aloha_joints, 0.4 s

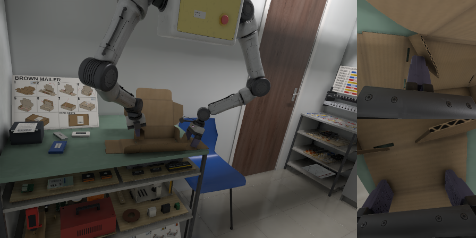R joints -11 32 -63 92 13 -42 -26, 103 -117 840, 2 31 -95, 100 -8 0, 94. L joints -25 29 -35 101 11 -48 34, 167 178 876, 18 -22 -96, -9 -97 21, 0. Torso joints 669. Base. Camera -872 464 1332, 85 -42 -31, -40 -91 13
[-0.434, 0.499, -0.617, 1.762, 0.189, -0.834, 0.601, 0.00, -0.200, 0.556, -1.100, 1.614, 0.225, -0.741, -0.453, 1.00, 0.669, 0.000, 0.000, 0.000]

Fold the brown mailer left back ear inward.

[-0.384, 0.308, -0.617, 1.680, -0.110, -0.970, 0.657, 0.00, -0.191, 0.543, -1.105, 1.571, 0.237, -0.711, -0.463, 1.00, 0.668, 0.000, 0.000, 0.000]
